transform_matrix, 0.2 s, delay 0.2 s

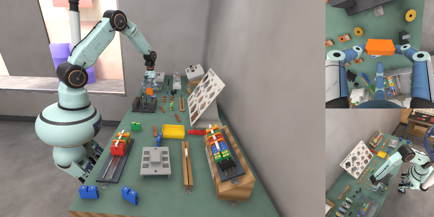R 383 361 914, 0 0 -100, -57 82 0, 52, tips 0 -39 147, 32 22 147, -21 12 144. Base. Camera 369 -856 1328, 8 90 -44, 100 -8 1
matrix: -0.819 -0.574 0.005 0.383 -0.574 0.819 0.004 0.361 -0.006 0.000 -1.000 0.914; gripper: 0.052; thumb: 0.000 -0.039 0.147; index: 0.032 0.022 0.147; middle: -0.021 0.012 0.144
base: 0.000 0.000 0.000

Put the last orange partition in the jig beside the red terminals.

matrix: -0.900 -0.436 0.001 0.372 -0.436 0.900 0.004 0.321 -0.003 0.003 -1.000 0.995; gripper: 0.043; thumb: 0.000 -0.032 0.145; index: 0.027 0.013 0.145; middle: -0.026 0.015 0.145
